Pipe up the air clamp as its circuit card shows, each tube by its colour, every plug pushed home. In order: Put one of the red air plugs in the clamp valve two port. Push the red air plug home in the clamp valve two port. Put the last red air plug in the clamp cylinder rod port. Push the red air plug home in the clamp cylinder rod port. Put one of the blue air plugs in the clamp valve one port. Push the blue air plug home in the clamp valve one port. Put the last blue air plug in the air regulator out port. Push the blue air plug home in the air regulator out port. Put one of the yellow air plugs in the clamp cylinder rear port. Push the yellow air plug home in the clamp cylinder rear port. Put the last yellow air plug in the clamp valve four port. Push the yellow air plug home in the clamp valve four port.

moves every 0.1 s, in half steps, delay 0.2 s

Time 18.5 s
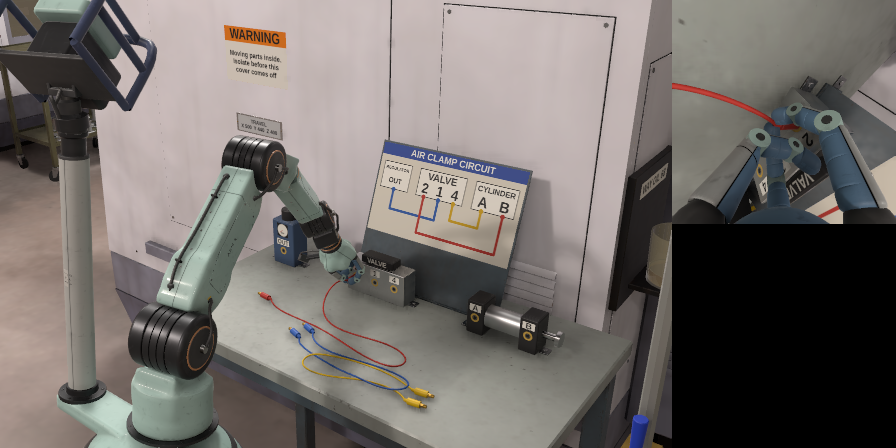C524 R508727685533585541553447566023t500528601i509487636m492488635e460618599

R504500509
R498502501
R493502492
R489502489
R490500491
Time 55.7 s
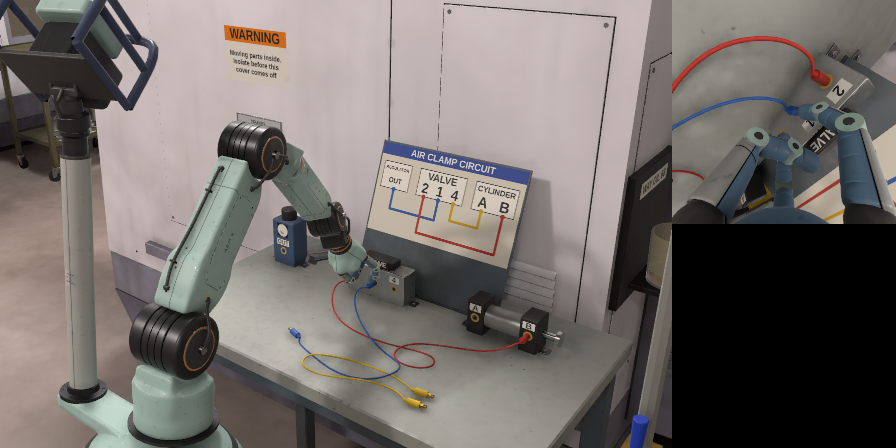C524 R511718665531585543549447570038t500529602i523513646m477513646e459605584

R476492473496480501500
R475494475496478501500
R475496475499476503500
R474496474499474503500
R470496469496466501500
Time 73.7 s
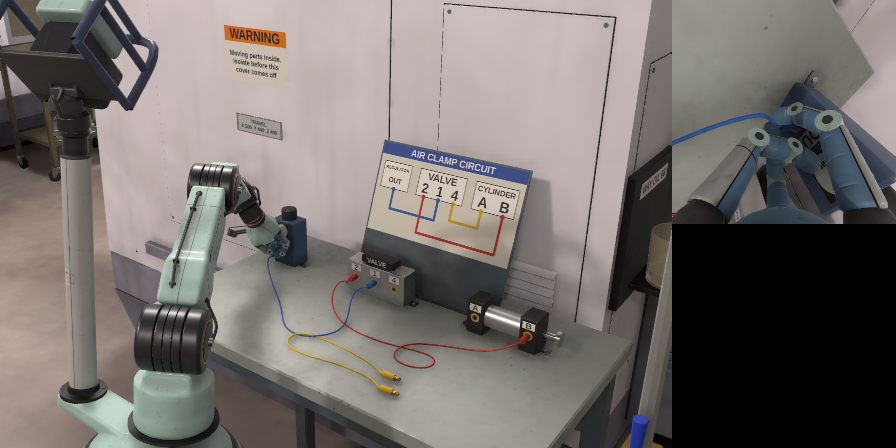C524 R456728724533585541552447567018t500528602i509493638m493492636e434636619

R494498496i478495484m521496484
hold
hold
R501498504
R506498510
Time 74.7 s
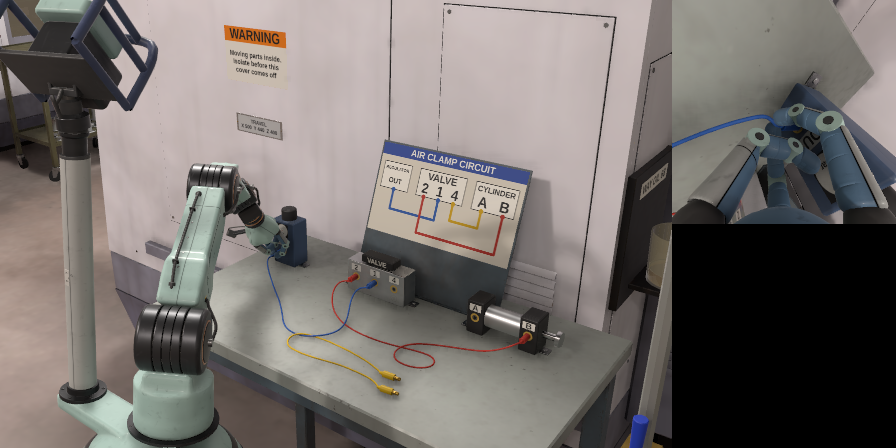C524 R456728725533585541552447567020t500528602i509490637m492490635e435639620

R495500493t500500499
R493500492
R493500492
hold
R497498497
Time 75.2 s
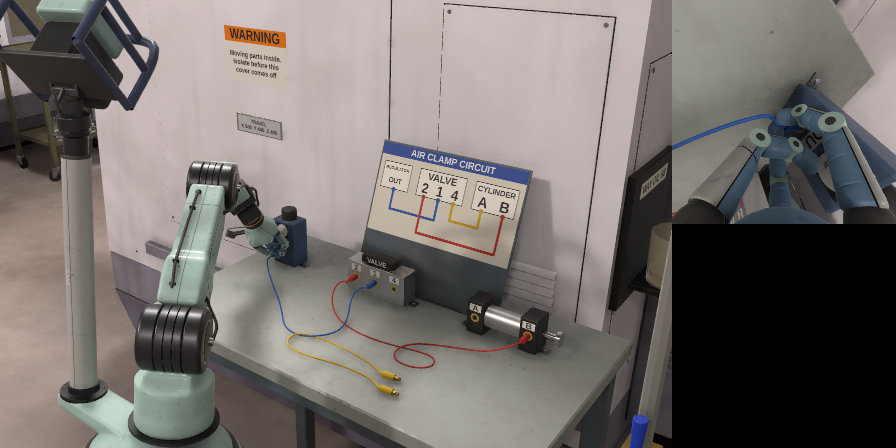C524 R455728723533585541552447567015t500528601i510496639m493495638e434636619

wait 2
Rt500500501i500502500m497503503
Ri509505499m489506502
Ri509505499m491505499
Rt500500499i510505498m491505499
Ri514511504m487511504
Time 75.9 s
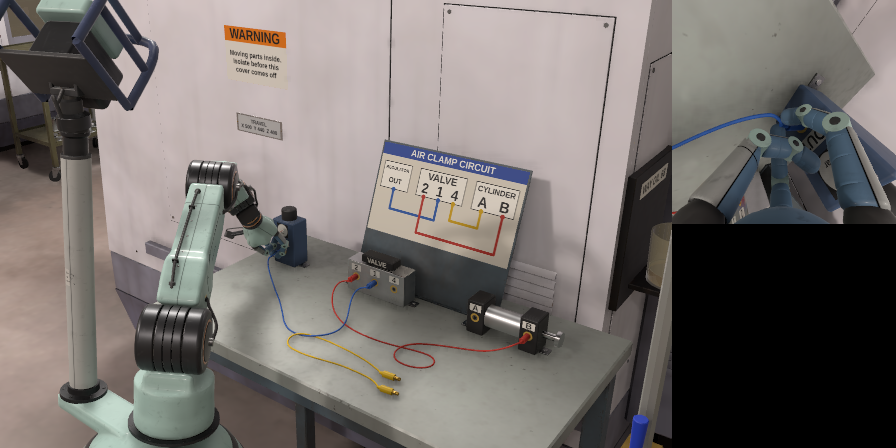C524 R454728723533585541552447567022t500528602i515500638m486500639e434636619

Ri508510506m490511507
Rt500500501i502508506m495509506
Ri498505504m499505504
Ri498502503m501503502
hold
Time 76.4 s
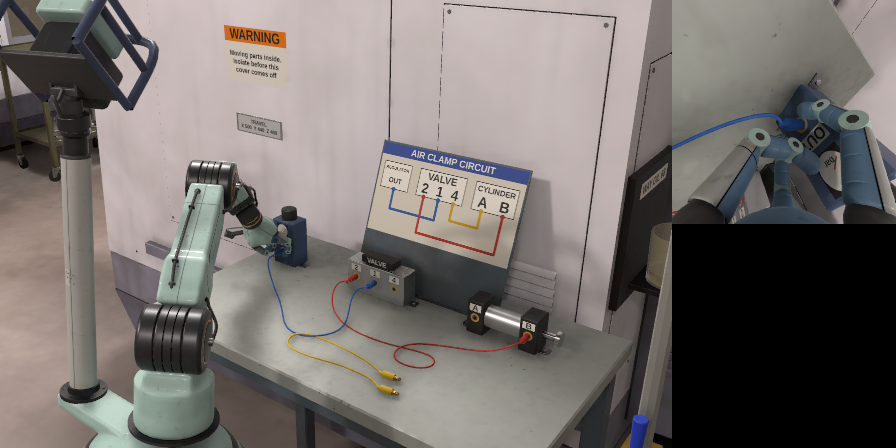C524 R455728723533585541553447567039t500528602i524512645m476512645e434636619

Ri499501501m501501501
hold
R497496497
R488474485m501500500
R479450468500498500500
R479442437500492500500
R491450411498484501500
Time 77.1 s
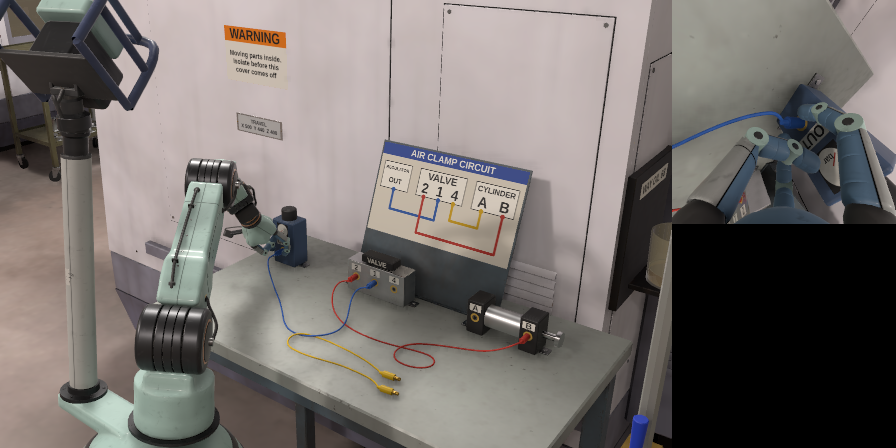C524 R452722719533585542552447567038t500528602i523513646m477513647e433630615

R521468397498478501500
R551486389496472501500
R564496391495468504500
R564500401497468503500
R556502420498472501500
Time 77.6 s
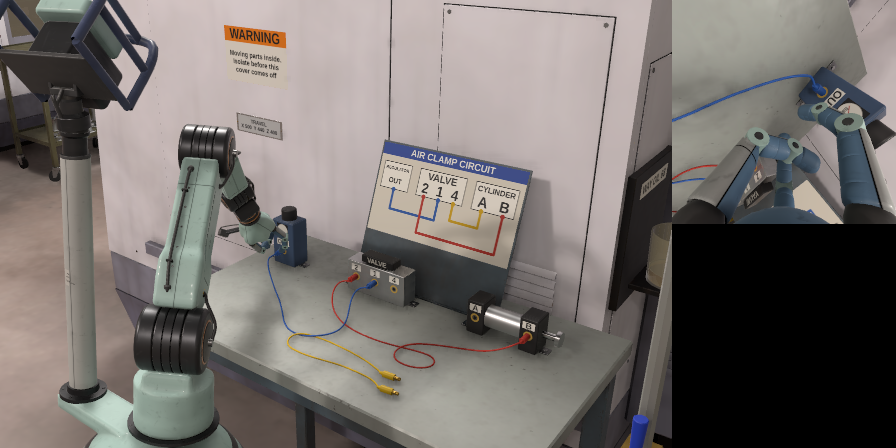C524 R457714695523585546538448576038t500528602i523514646m477514647e440606594

R543502440496478500500
R533502453496482500500
R528500461498482501500
R526500462498484501500
R526500464498484501500
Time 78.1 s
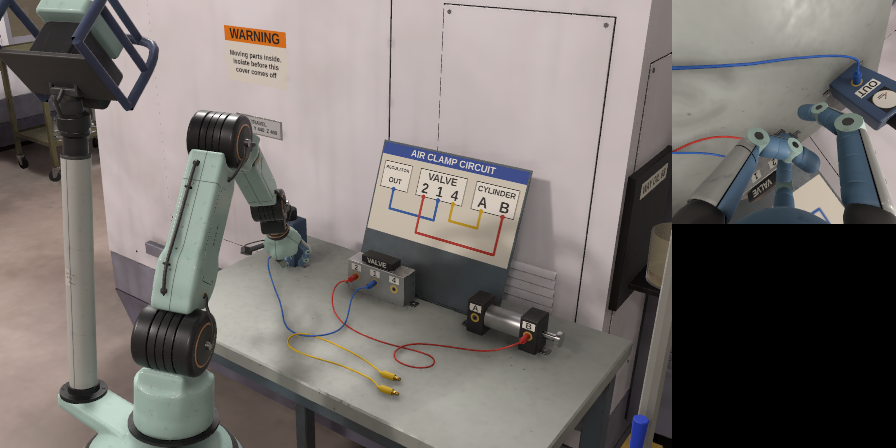C524 R470715675511586549519450584038t500528602i523514646m477514647e447600584

R528502461498482501500
R534500454498480501500
R541500441498474501500
R551500428497468499500
R564500412497460499500
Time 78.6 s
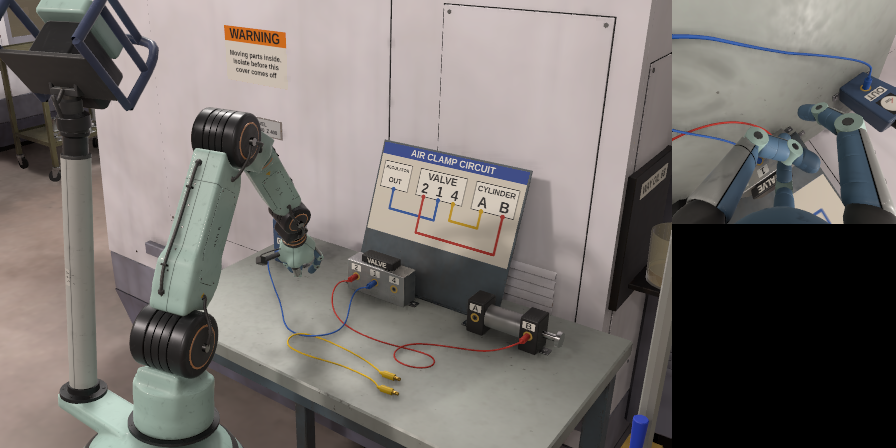C524 R478715664503587549506451587038t500528602i523514646m477514647e452597577

R574500400497454499500
R578500394496452500500
R576502394495454498500
R576504394495454498500
R578502394495456498500
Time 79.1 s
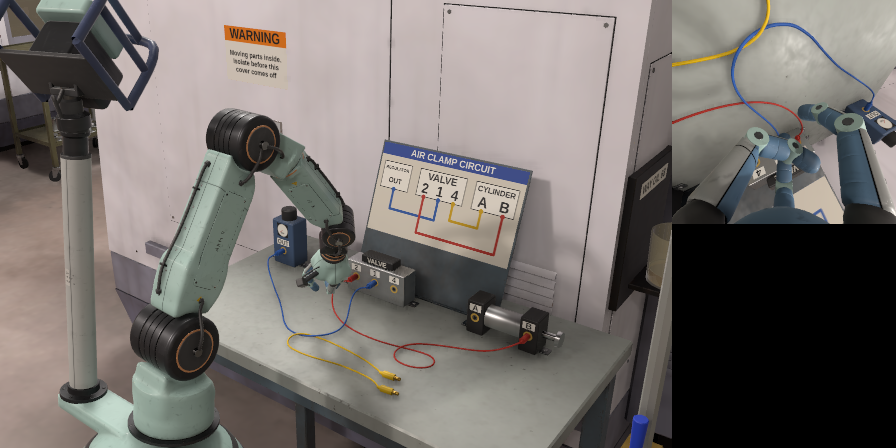C524 R498714635483588544468453582038t500528602i523514646m477514647e462597568

R576506394494460496500
R574510393496462495500
R571518392497464497500
R568524395495468498500
R557528411495476498500
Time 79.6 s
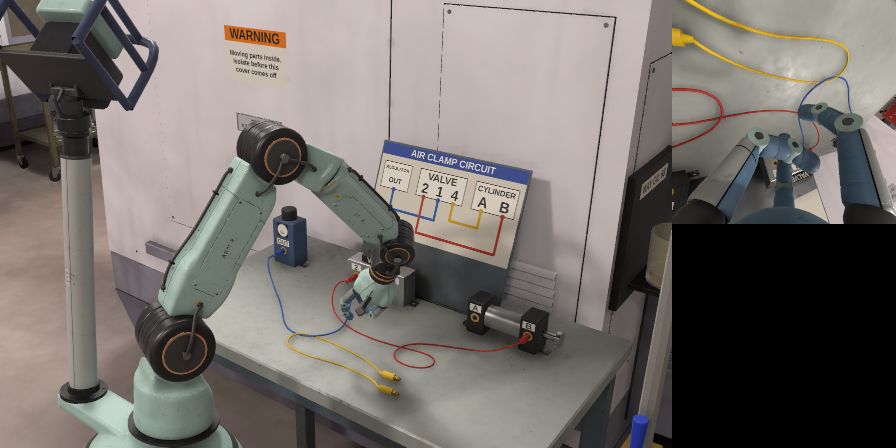C524 R518716606470589533439455566038t500528602i523514646m477514647e476602562

R540528433497484497500
R525524456497490499500
R515516473
R507508486
R502504495
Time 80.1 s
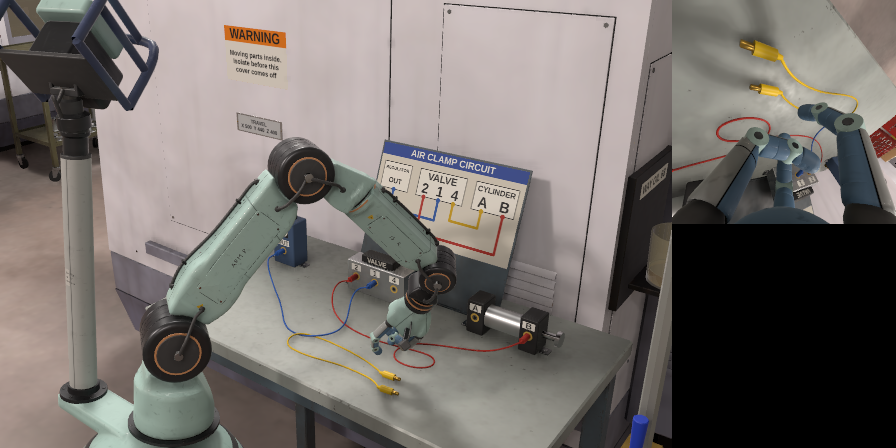C524 R528722589466590528431457557038t500528602i523514646m477514647e486608557

hold
hold
hold
hold
R504516499499492498500
R507534495499486498500
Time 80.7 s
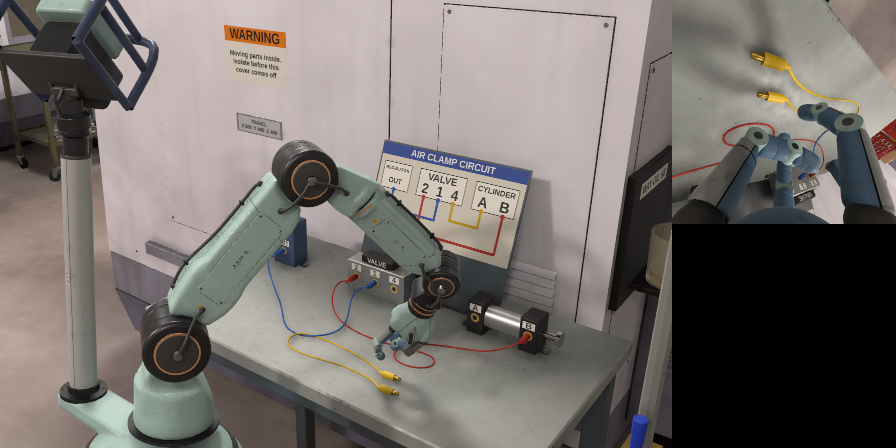C524 R529723588467590527430457558038t500528602i523514646m477514647e486608557

R507544497500486500500
R506546498500488500500
R504540499
R501532497499498498500
R499524498
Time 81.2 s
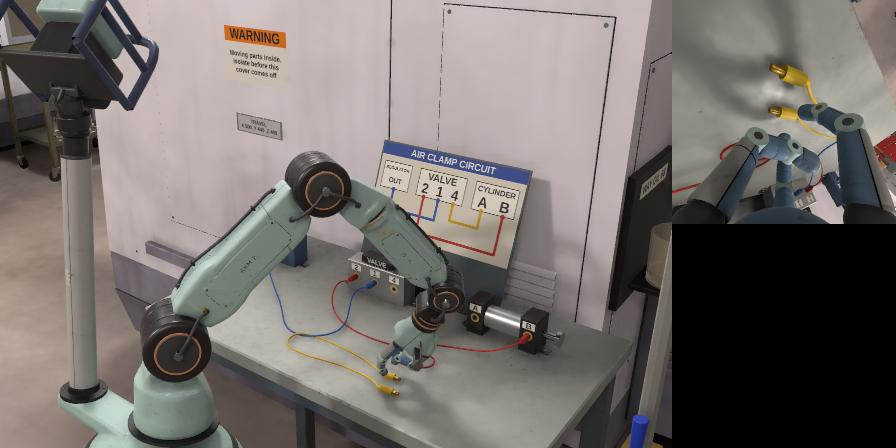C524 R530734587464591523424458550038t500528602i523514646m477514647e492615559

R500516500
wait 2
R500504500500500500500i500498501m500498501
Ri500497501
Rm499497501
R498500501i501496501m499496501
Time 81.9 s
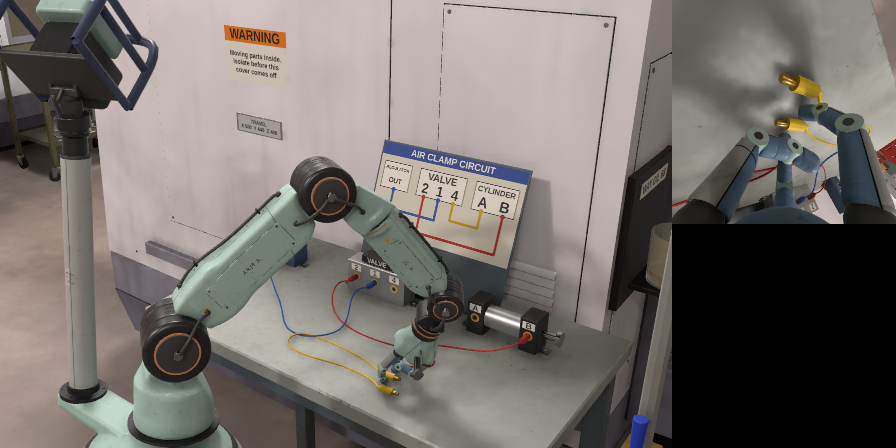C524 R530737587465591523424458549038t500528602i523514647m477514647e494617560

R498494501i501495500m499496500
hold
Ri500502499m501502499
hold
hold
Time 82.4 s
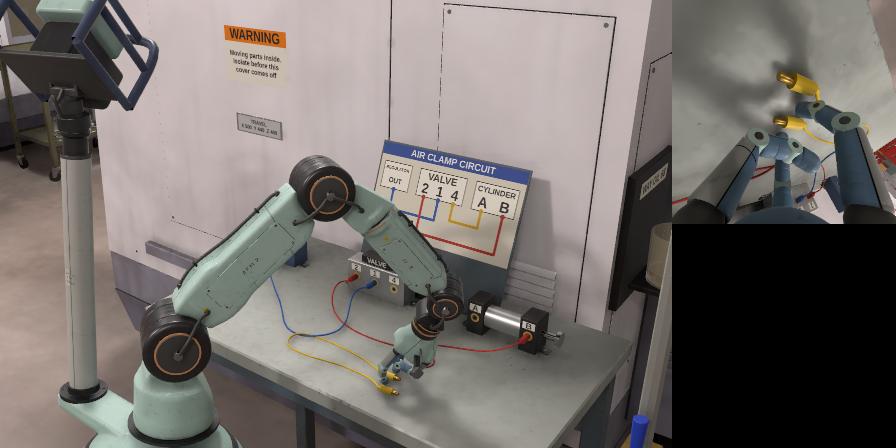C524 R530736587465591523424458549037t500528602i524510647m477510647e493616560

Ri490496500m509496500
Ri483491494m517491494
Ri481490491m519489491
Ri481489488m519489488
Ri481491487m519491487
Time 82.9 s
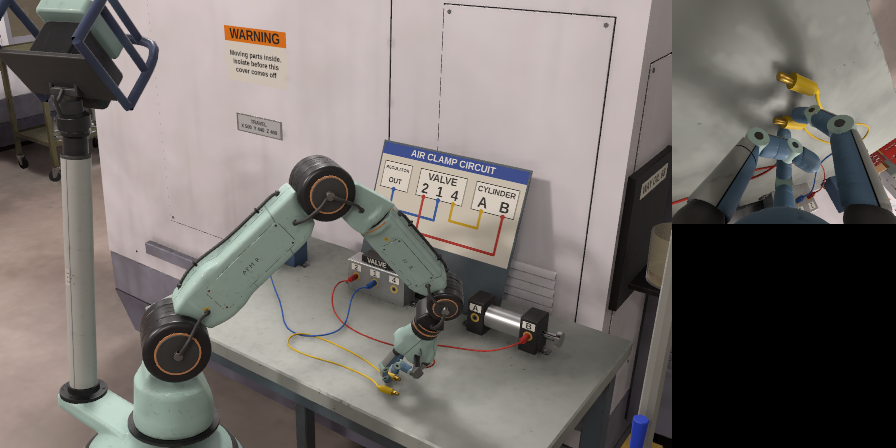C524 R530736587465591523424458549020t500528602i512505643m488505643e493616560

Ri480494487m520494487
Ri479497487m521497487
Ri479499488
Rt500500499
hold
hold
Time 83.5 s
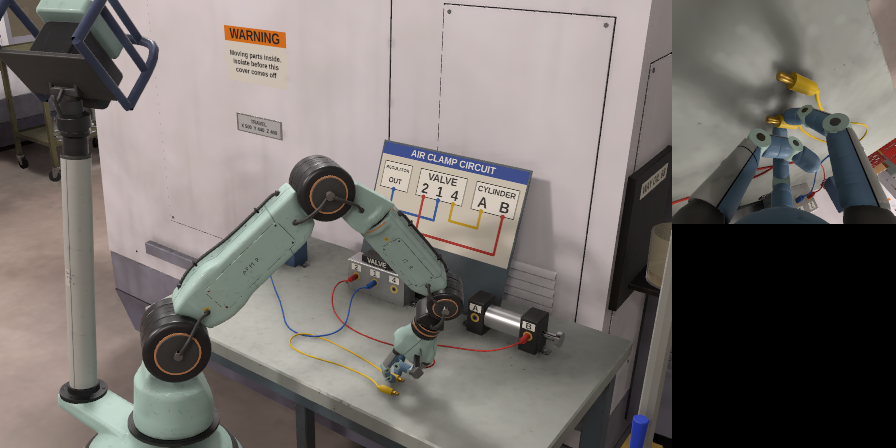C524 R530736587465591523424458549019t500528602i512501642m488501642e493616560

R500480500
R503456501500508500500
R520438512500530500500
R537432524500554500500
R547448533500566500500
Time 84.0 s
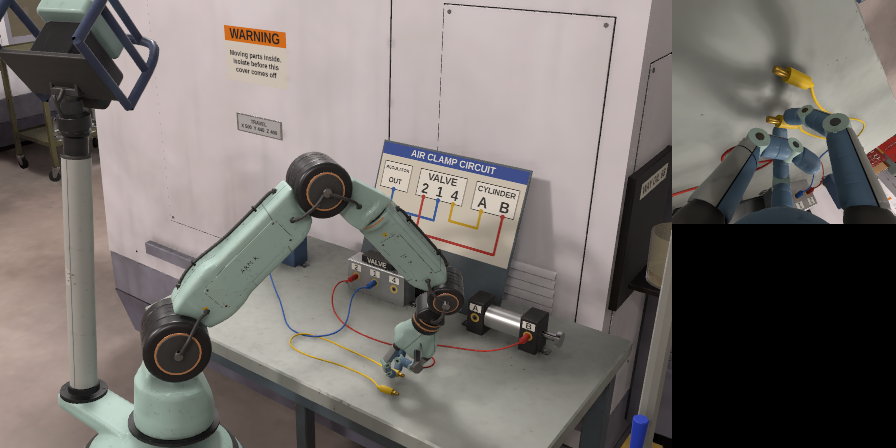C524 R531730588466591525427458554019t500528601i512501642m488501642e490612558

R550470538503568501500
R549486541503570501500
R546494540500572500500
R542498541500570500500
R542498546502572499500
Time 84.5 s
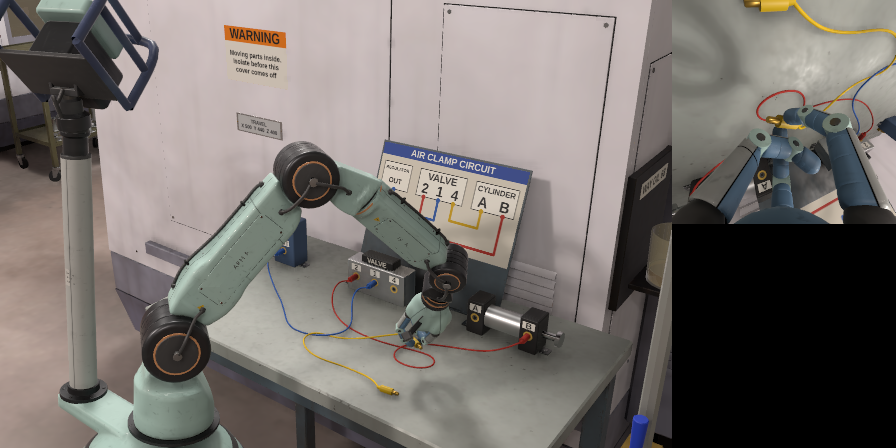C524 R545720598487591540473458587019t500528601i512501642m488501642e486608558

R543500554502572499500
R544506558500570500500
R548516561500566500500
R547526563499560498500
R541532559499544498500
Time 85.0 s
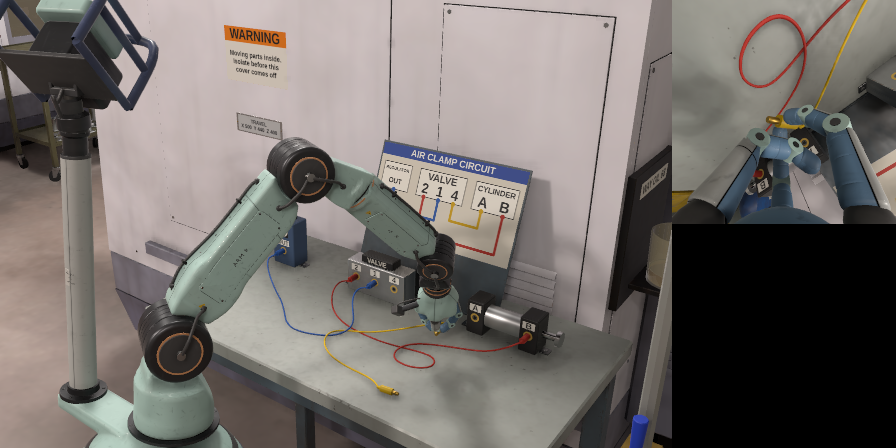C524 R559721614517591538538458582019t500528601i512501642m488501642e485610565

R531530550501526497500
R522520534502514499500
R515508522500504500500
R509502512
R504502505
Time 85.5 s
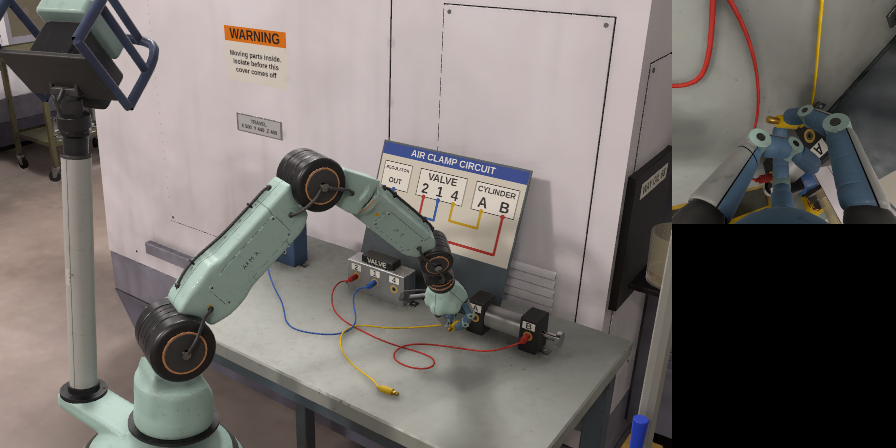C524 R567727625526591533556458571018t500528601i512501642m488501642e489618573

hold
hold
R511498496
R523496493
R526496494
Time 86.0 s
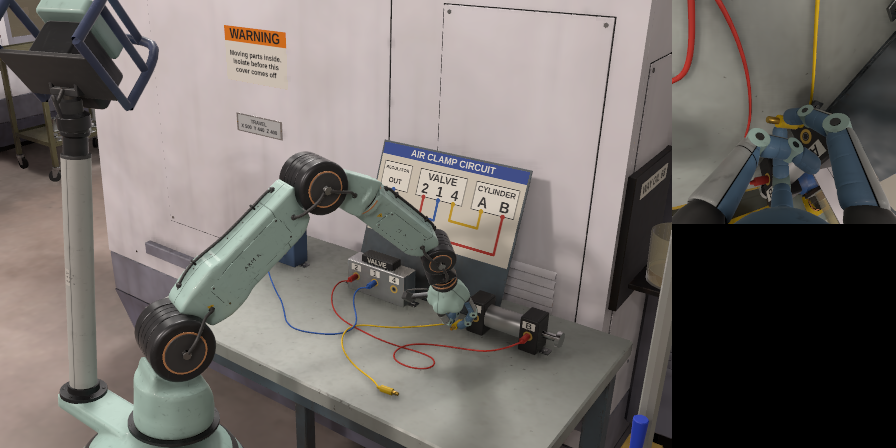C524 R568727626526591533556458571019t500528601i512501642m488501642e490619573

R523496499
R517498504
R512500508
R509500512
R507500512
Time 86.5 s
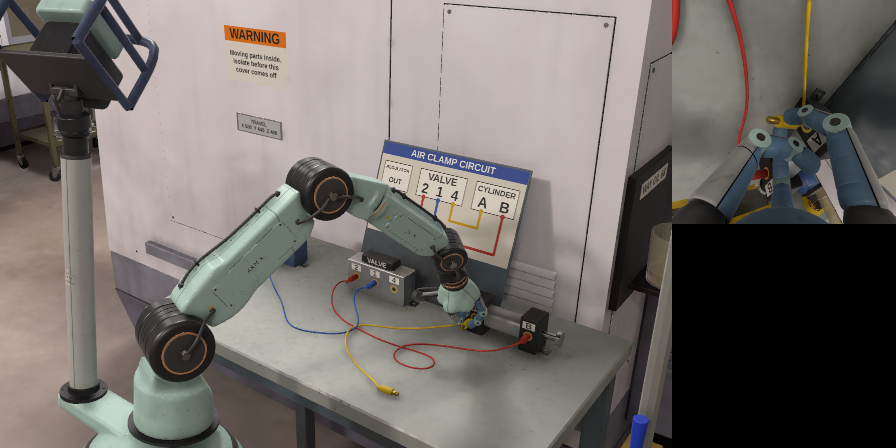C524 R574726626526591533556458571018t500528601i512501642m488501642e492622573

R509500512
R511500513
R512502515
R513502516
R511502513
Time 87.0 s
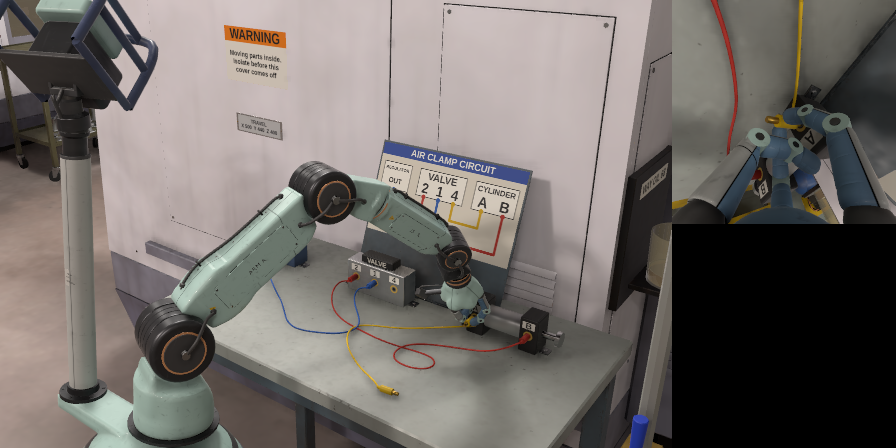C524 R576726629526591533556458571019t500528601i513499641m489498641e494624574

hold
R503502501
R499502498
R501500497
hold
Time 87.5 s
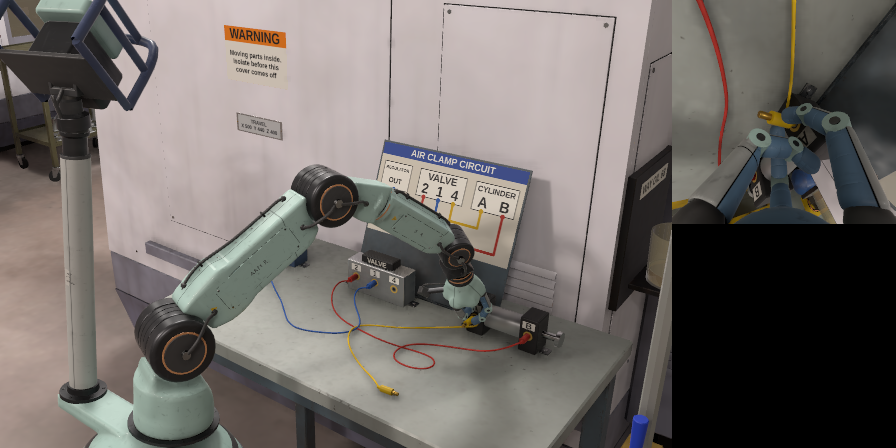C524 R577727630526591533556458571019t500528601i513499641m489497640e494625575

hold
hold
R492500490
R483500479
R479502478
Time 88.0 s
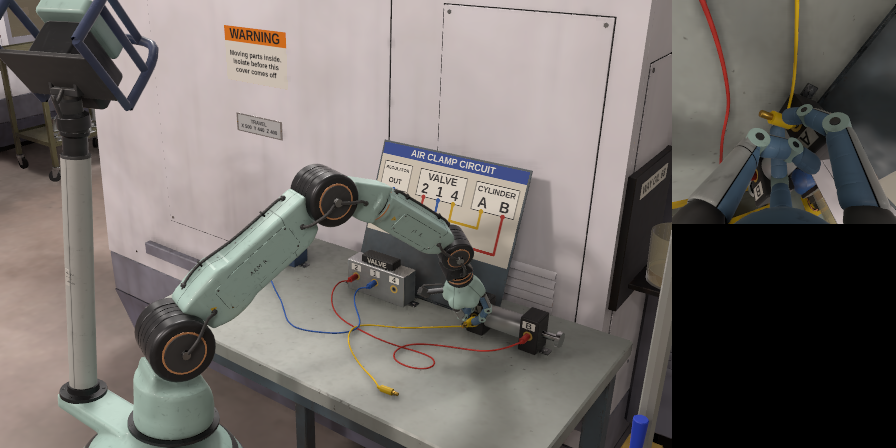C524 R577727629526591533556458571019t500528601i512500641m488498641e493624574

R476504484
R474504493
R473502502
R478500504
R488500503
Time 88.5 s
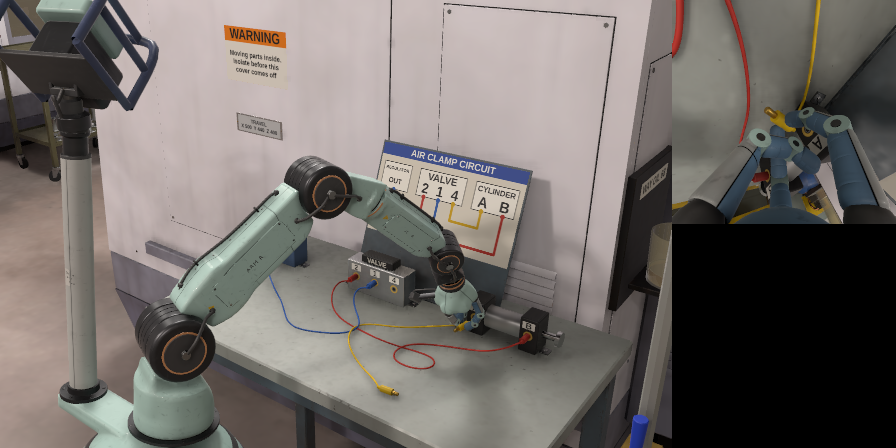C524 R570727626526591533556457571018t500528601i510504641m488498641e490619573

hold
hold
hold
R490500487
R479500474
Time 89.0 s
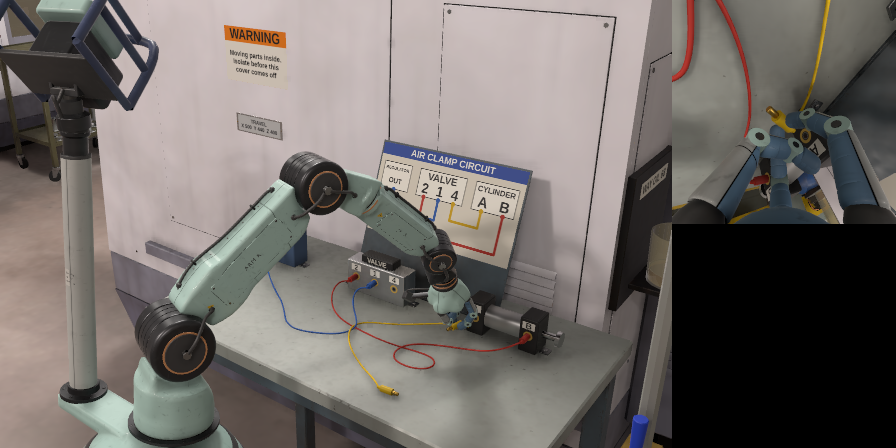C524 R568727626526591533556458571018t500528601i509505641m488498641e489619573

R467500459
R459502450
R457510446
R461520451501500502500
R473530465
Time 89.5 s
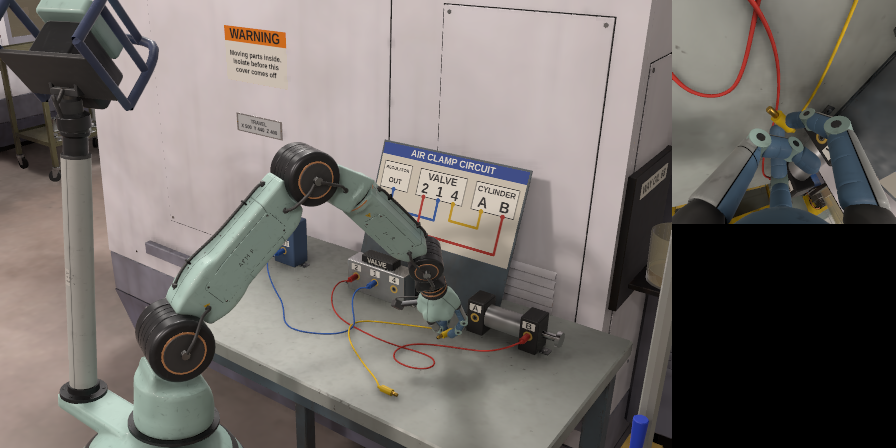C524 R559728615527590533556457571018t500528601i509505641m488498641e485611568

R487536484
R496532495
R499520498
R500508500
hold
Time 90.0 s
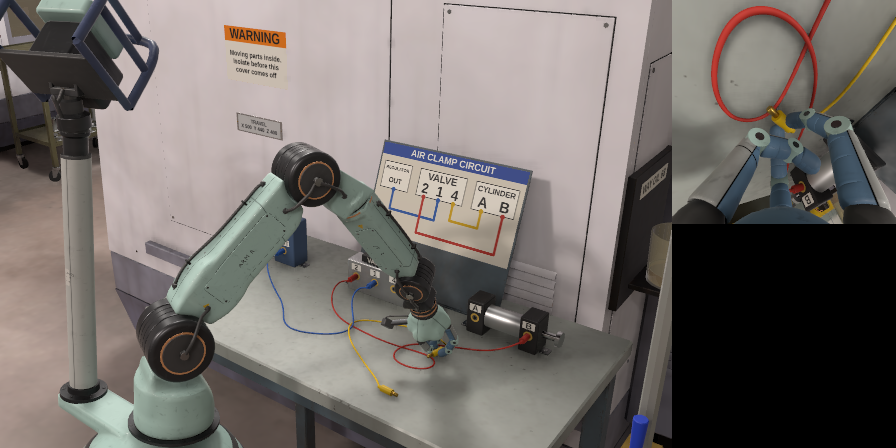C524 R555736610526591533556458571018t500528601i509506641m487498641e486612567

hold
hold
Ri499501497m502503497
Ri509505499m491506499
Ri510504498
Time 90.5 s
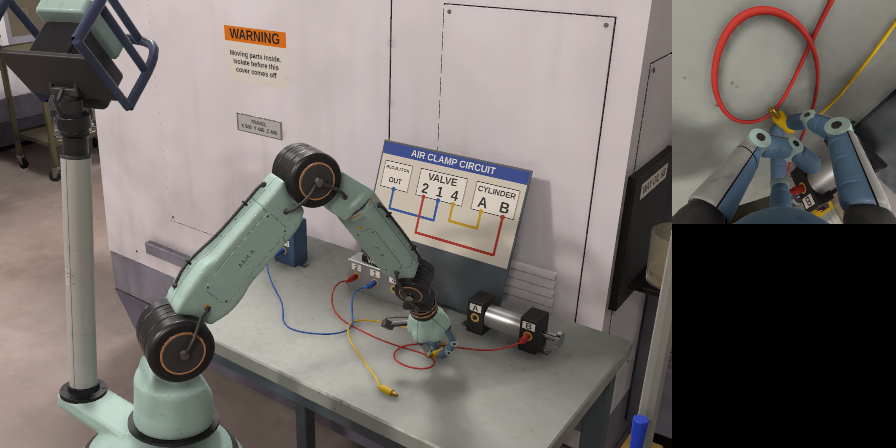C524 R555736610526591533556458571018t500528601i508507641m487498641e486613568

Ri510503498m491506498
Rt500500501i513506501m489509501
Ri508504505m494509504
Ri502501505m499507505
Ri498499504m503504504
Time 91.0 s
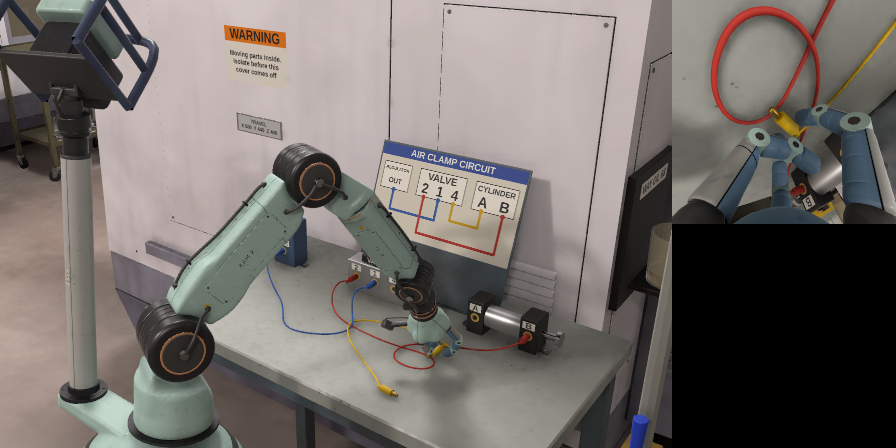C524 R555736610526591533556458571040t500528602i524514641m474510642e486613568

Ri499499504m503502504
hold
hold
hold
R500482500
R499462498
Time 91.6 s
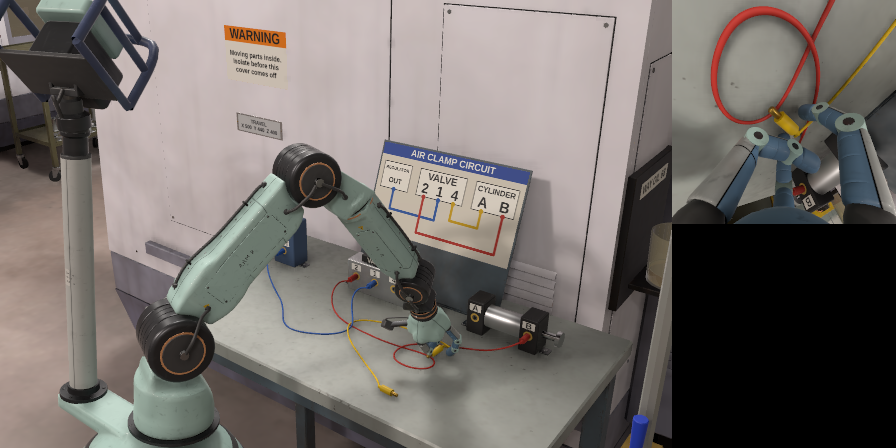C524 R555736610526591533556458571038t500528602i523514646m477513647e486613568

R499454498
R500454500
R500460500
R500472500
R500482500
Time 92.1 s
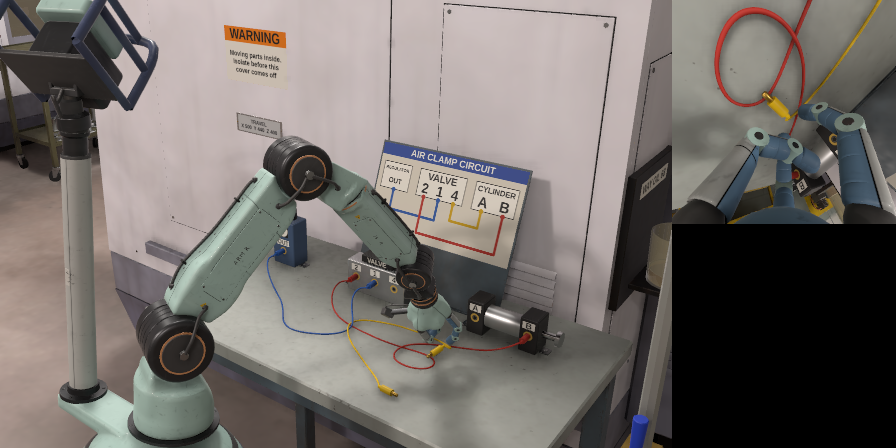C524 R555725610526591534556458571038t500528602i523514646m477513647e481607565

R500492500
hold
hold
hold
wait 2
R500498500499500498500
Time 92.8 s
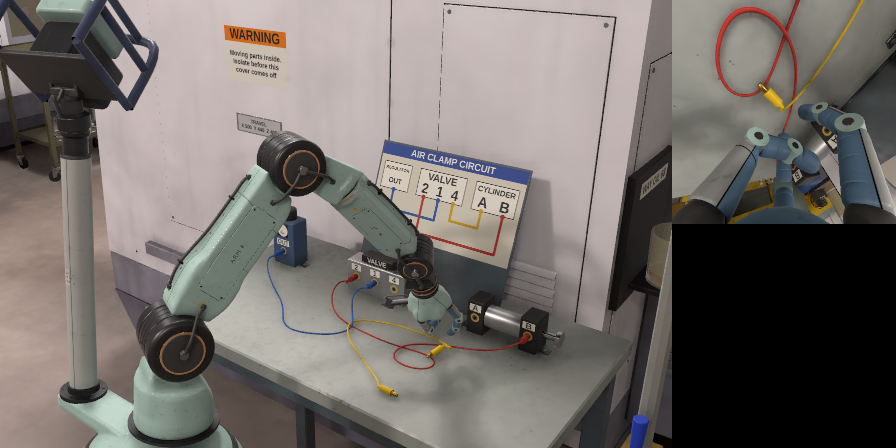C524 R555722610526591534556458571038t500528602i523514646m477513647e480606564

hold
hold
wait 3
R498500501500512500500
R496500500501526502500
R496500500501532502500
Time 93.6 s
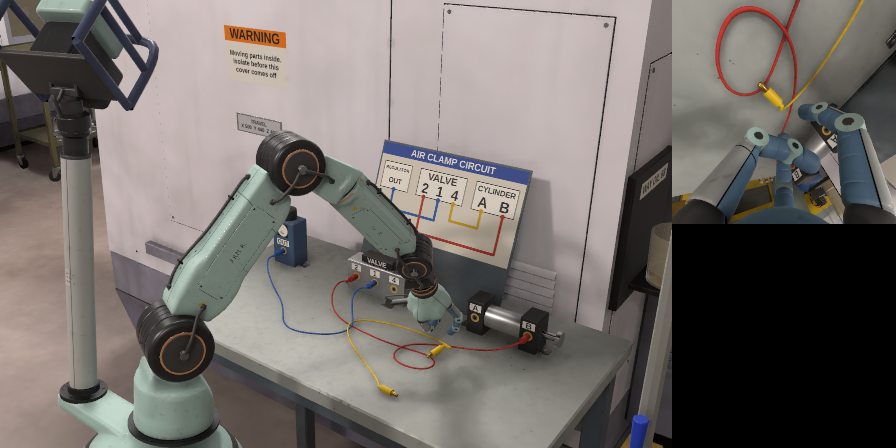C524 R555722610528591532558457569038t500528602i523514646m477513647e479605565

R496502501498534501500
R494502502498532501500
R494500502500530500500
R498500501500524500500
R498500501500518500500
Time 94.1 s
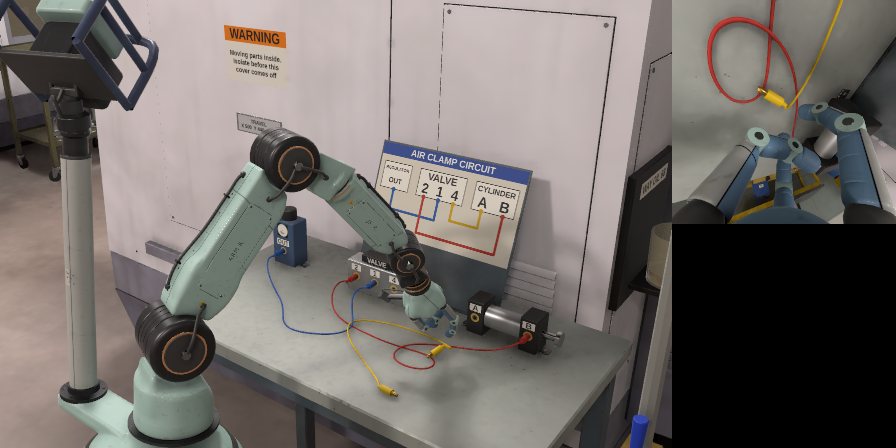C524 R554722610535591524575458551038t500528602i523514646m477513647e476604567

R497500499500512500500
R497500499500506500500
R499500498500504500500
R499500496
hold
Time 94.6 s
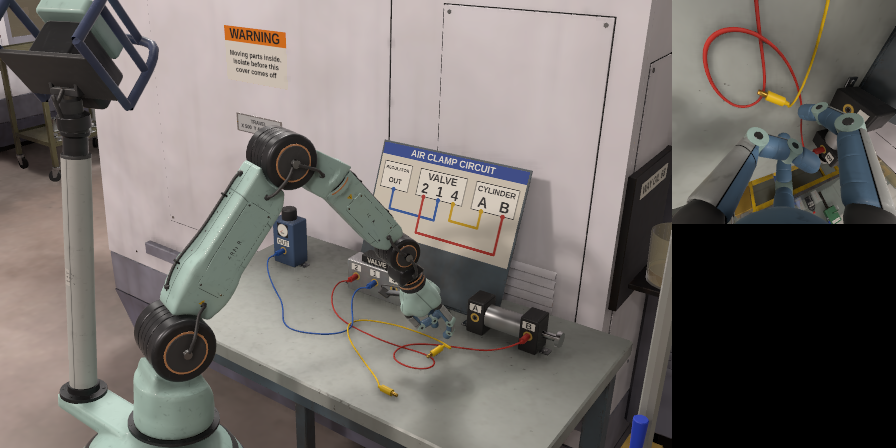C524 R553722610537591519581458541038t500528602i523514646m477513647e475604568

hold
hold
hold
R498518501500504500500
R499536503500508500500
R499546503500510500500
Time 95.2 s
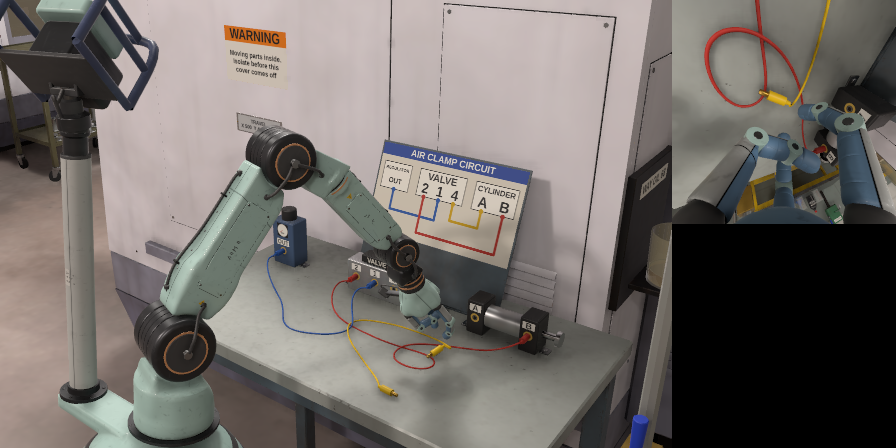C524 R553724609538591519582458540038t500528602i523514646m477513647e476605568

R498546501499508498500
R497544499
R500534500500502500500
R500524500
R500516500
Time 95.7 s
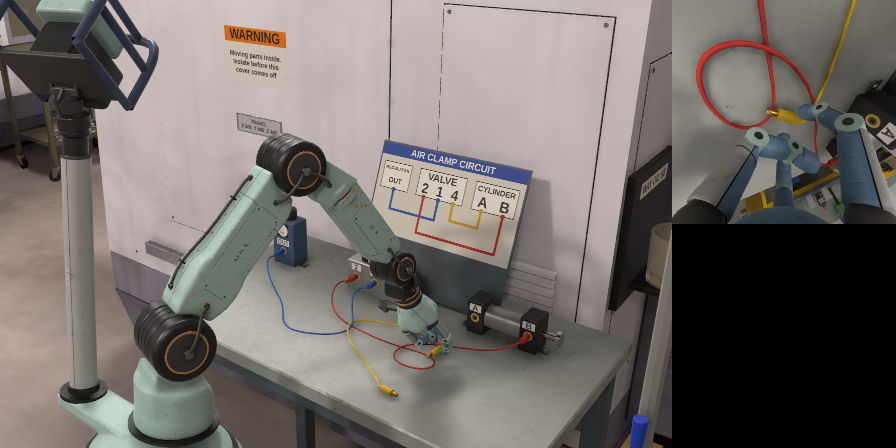C524 R553735610539591516584458535038t500528602i523514646m477513647e481610572

hold
R500506500
hold
Ri499499500
R500504500500502500500
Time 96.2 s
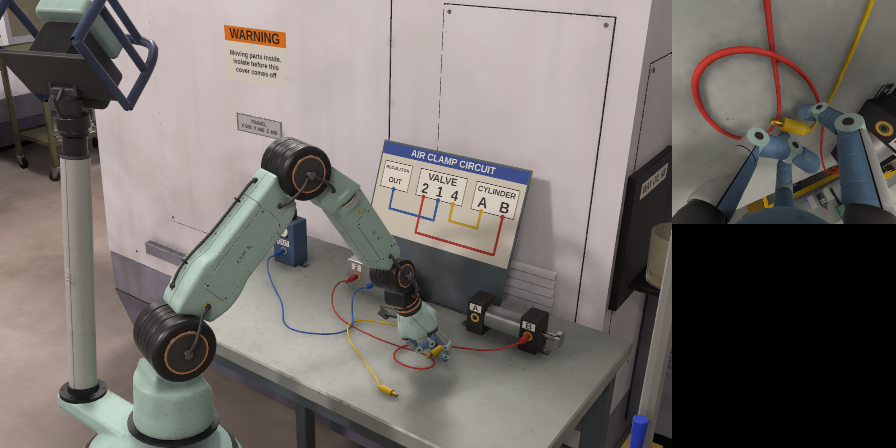C524 R553737609539591516584458535038t500528602i523514646m477513646e482611573

R498500501500510500500i499498501m499499501
R496494501500518500500
R496494501500514500500m498498500
Rm500500499
R500500500i500501499
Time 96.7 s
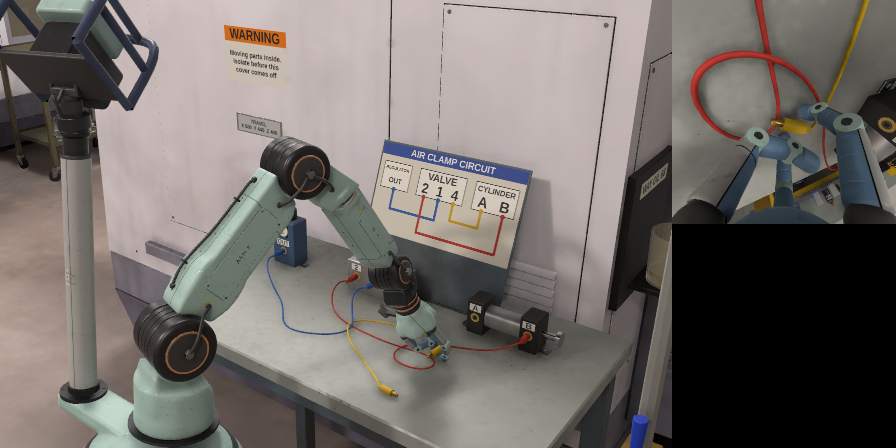C524 R552736610541590513586457528038t500528602i523512647m476513647e480611574

hold
Ri491496499m509496500
Ri483491494m516492496
Ri481489491m519490492
Ri481489489m519489489
Ri481491487m519491488
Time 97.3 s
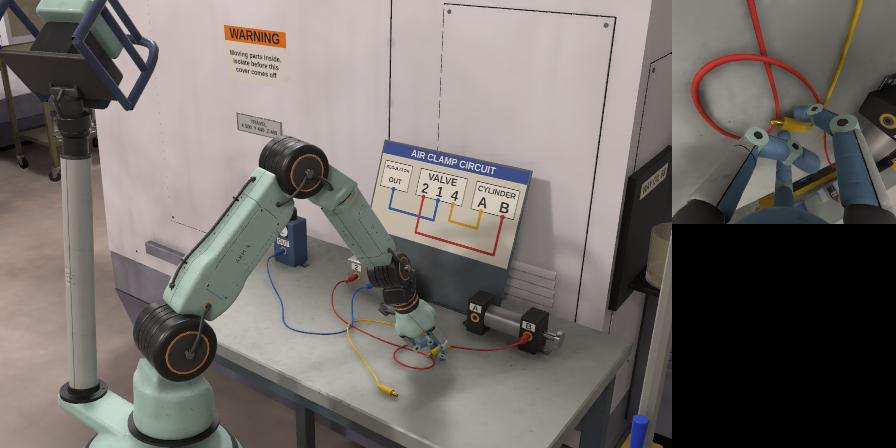C524 R552736610541590513586457527024t500528602i513507645m485508645e480611574

Ri480494487m521494487
Rm522498487
Ri481498489
Rt500500499m521500488
hold
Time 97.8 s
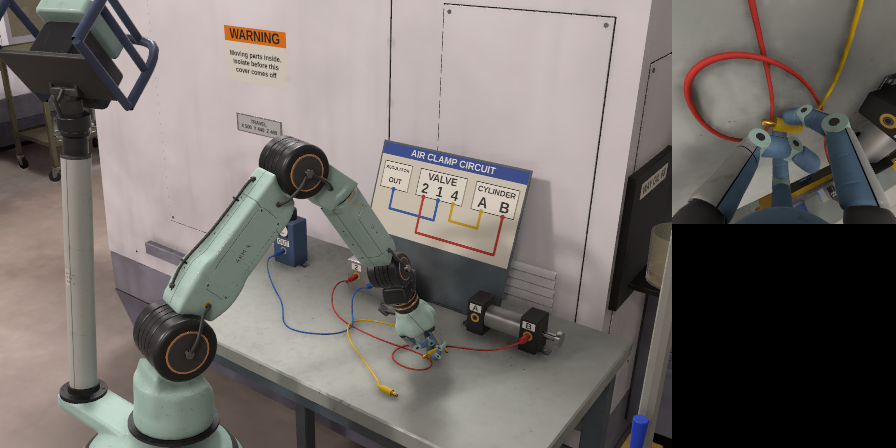C524 R552736610541590513586457527019t500528602i512500642m487501642e480611574

hold
hold
Rt500500501i499502497m501503497
Ri509505498m491505498
Ri509505498m491505498
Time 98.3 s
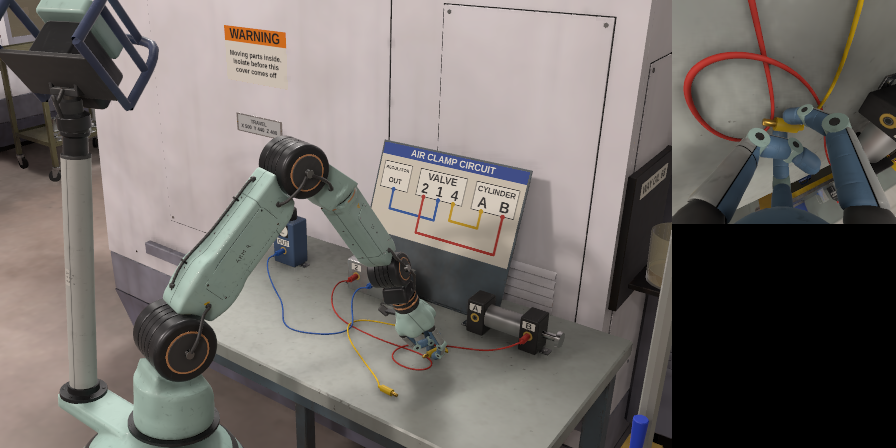C524 R552736610541590513586457527019t500528601i512500642m488502642e480611574

Ri509505498m490504498
Ri512509502m488508502
Rt500500499i506507505m495507505
Ri500505505m501504505
Ri497502504m504501504
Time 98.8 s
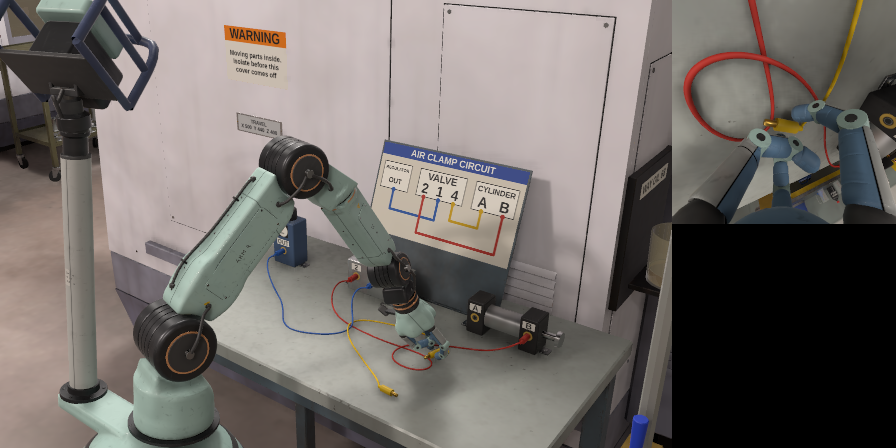C524 R552736610541590513586457527041t500528602i526510642m474511641e480611574

Ri497501502m503500503
Rt500500501i498501502m501501502
hold
hold
R495498493500506500500
R491498488500508500500
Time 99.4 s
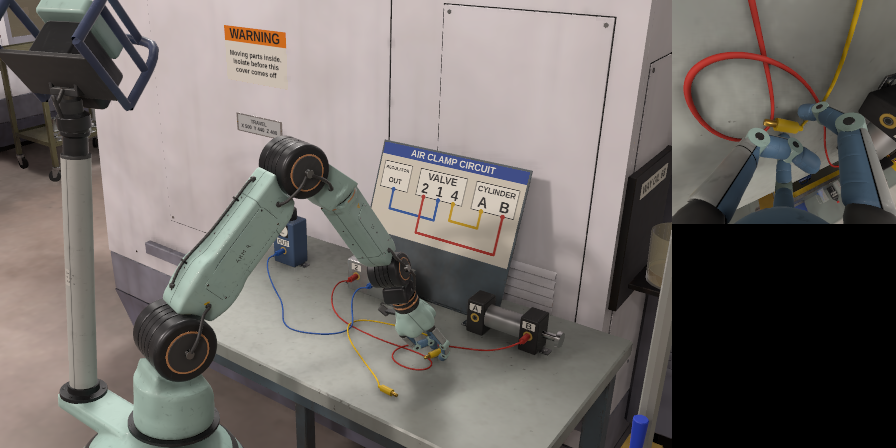C524 R552736610541590513586457527038t500528602i523513646m477513646e480611574

R493498492500506500500
hold
hold
hold
Ri490494501m509495502
